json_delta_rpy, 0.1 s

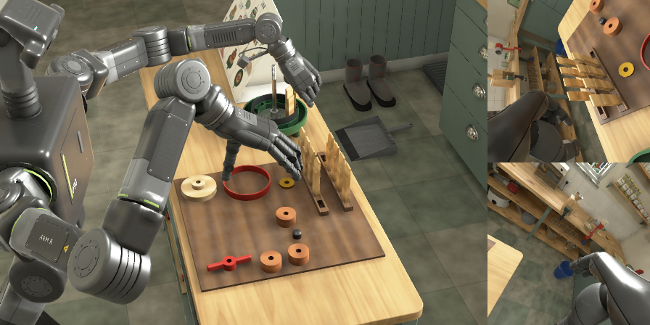R 458 -204 514, 7 -6 -100, 99 9 7, 96, tips 15 -12 123, 21 106 124, 4 106 125, -13 107 122, -28 104 102. L 555 496 195, 28 34 -90, -51 84 16, 13, tips 15 -27 124, 15 -67 125, 7 -43 74, -10 -40 66, -21 -39 59. Base. Camera 502 -1255 1357, -5 79 -62, 100 4 -4

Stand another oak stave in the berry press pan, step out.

{"left": {"position": {"x": 3.7, "y": -18.5, "z": -2.6}, "rotation": {"roll": 1.0, "pitch": 0.4, "yaw": -7.2}, "grip": 0.14}}
